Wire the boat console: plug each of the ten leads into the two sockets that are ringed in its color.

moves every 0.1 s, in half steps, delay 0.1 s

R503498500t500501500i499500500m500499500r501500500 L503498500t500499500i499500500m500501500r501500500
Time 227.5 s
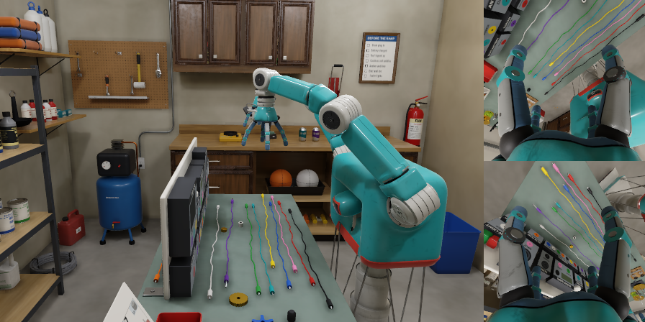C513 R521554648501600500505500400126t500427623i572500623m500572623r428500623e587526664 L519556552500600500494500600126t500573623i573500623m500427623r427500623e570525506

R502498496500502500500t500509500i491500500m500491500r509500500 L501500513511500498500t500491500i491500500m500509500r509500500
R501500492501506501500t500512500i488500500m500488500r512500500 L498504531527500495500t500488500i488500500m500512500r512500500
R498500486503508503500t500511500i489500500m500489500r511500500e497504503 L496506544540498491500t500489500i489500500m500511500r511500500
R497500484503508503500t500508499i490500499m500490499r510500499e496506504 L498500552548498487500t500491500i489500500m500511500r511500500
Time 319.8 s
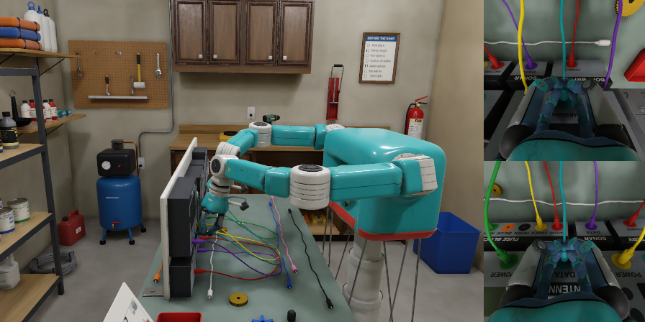C513 R475616544475597499433482428009t500492622i507500622m500514624r485500624e518558610 L475616501477597499571516432009t500508623i509500623m500486624r486500624e540563453

R480500502 L479494500
R477498501 L476492500
R474498501 L473494500
R474498501 L470494500
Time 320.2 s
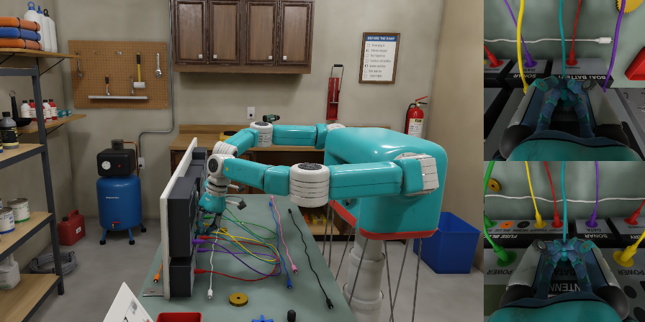C513 R472616544475597499433482428009t500492622i507500622m500514624r485500624e518558608 L473616501478597499572515432009t500508623i509500623m500486624r486500624e539562456

R474498501 L476494500
hold
L476496500
hold
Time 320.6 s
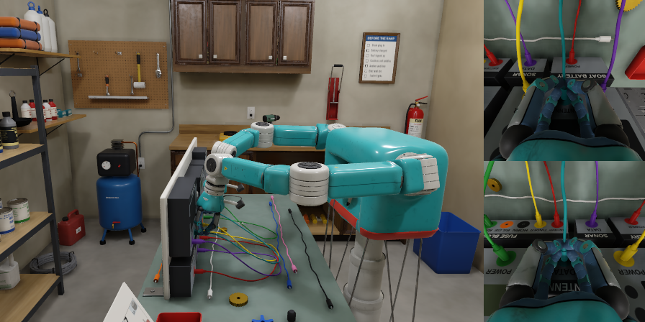C513 R472616544476597500433483428009t500492623i508500622m500514624r485500624e518558607 L472616501479598499572515432009t500508623i509500623m500486624r486500624e539562457

hold
R486498502 L486496499
R496498501 L497496500
R501498501 L503496500
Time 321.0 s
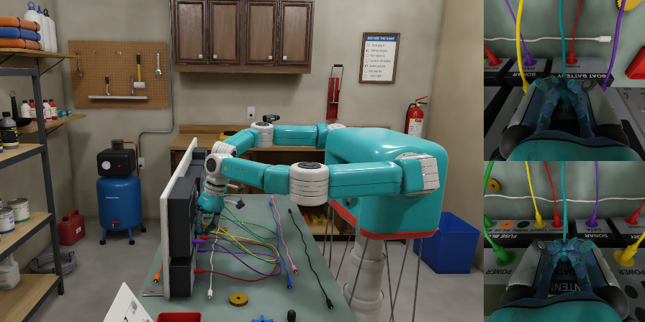C513 R472616544476597500433483428009t500492622i507500622m500514624r485500624e518558607 L472616501478598499572515432009t500508623i509500623m500486624r486500624e539562457

R504498502 L506496500
R506498500 L506496500
hold
hold
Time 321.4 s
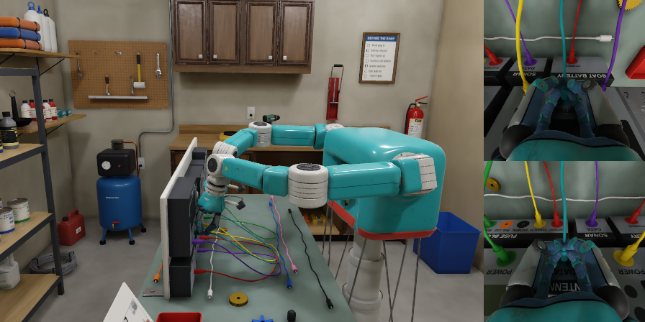C513 R472616544475597499433482428009t500492622i507500622m500514624r485500624e518557609 L472616501477597499571517432009t500508622i509500622m500485624r486500624e540562454

R504498502t500514491i480500486m500475484r525500485 L503498500t500486491i479500486m500525484r525500484
R501496501t500503496i493500494m500487492r513500492 Lt500497496i492500494m500513492r513500492
Rt500491500i509500500m500503498r498500498 L501498501t500509500i507500499m500498498r498500498
Rt500486501i515500501m500508499r493500499 Lt500514501i513500501m500492500r492500500
Rt500486502i516500502m500509500r491500500 Lt500514501i514500501m500491500r491500500
Rt500491501m500509501r492500501 L503494500t500509501m500491500r491500500
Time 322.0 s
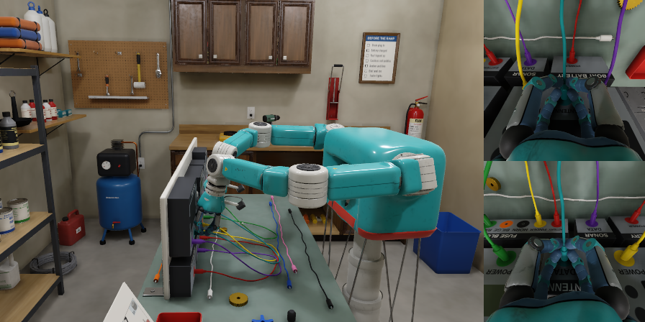C513 R472616544475597499433482428017t500485622i513500622m500516622r484500622e518557609 L472616501477597499571517432017t500515622i513500622m500484623r484500623e540562455

R503494500t500497500i505500500m500504500r496500500 L503492500t500503500i504500500m500497500r496500500
R504490499i501500500m500501500r499500500 L506488500i501500500r499500500
R508482501t500501500i499500500m500499500r501500500 L511482501t500499500
R514476501500502500500i499500500 L518474500500496500500r501500500
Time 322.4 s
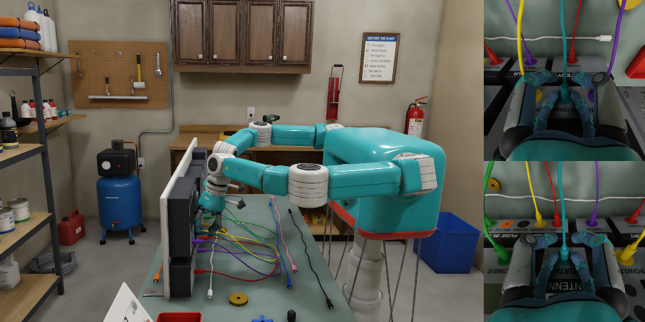C513 R473615544475597499433482428033t500477623i523500623m500523623r477500623e518557609 L473615501476597499571517432033t500523623i523500623m500477623r477500623e540562454

R524474500500510500500 L538472501500490500500e507478475
R537476499499518501500e502480511 L559472501500484500500
R554478500497528500500 L582476499501474499500
R567480500497538500500 L594478500501464499500
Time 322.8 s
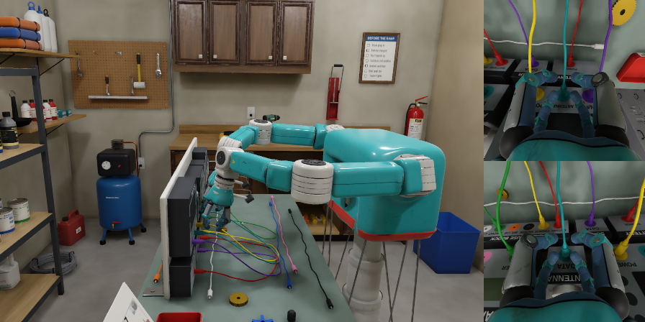C513 R478611544475597501428482433031t500478623i523500623m500522623r478500623e518554610 L481610501477597497576516437032t500522623i523500623m500477623r477500623e542558449

R569490500497544500500 L595488496500456497500
R562496498497548500500 L588490494501450499500
R551506495496548498500 L583492491501446499500
R540512491496548498500 L580494488502446496500
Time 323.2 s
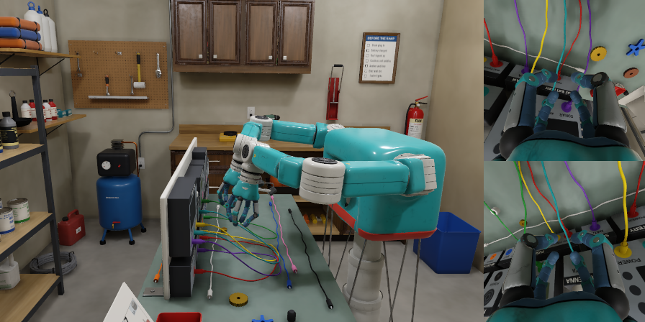C513 R492609544476597507410481460031t500478623i523500623m500522623r478500623e519551611 L501607501479597491592517465031t500522623i523500623m500477623r477500623e545555441

R532516491497548500500 L579494489502444496500
R528520489497548500500e501508480 L577494490501444499500
R526522490497548500500e501508480 L579494489501444499500
R527520492497546500500 L579494489501446499500
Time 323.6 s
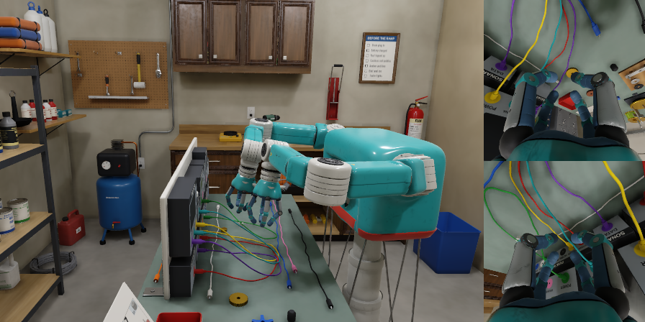C513 R499613542481597512402481495031t500478623i523500623m500522623r478500623e519553607 L518606498485598484599516505031t500522623i523500623m500477623r477500623e547555438

R526518493497542500500 L569494490501450499500e509484486
R520516493497536500500 L560496492500456497500e509468492
R514510495497526500500 L543496494500470497500e507474493
R509504498497516500500 L526496496501482499500
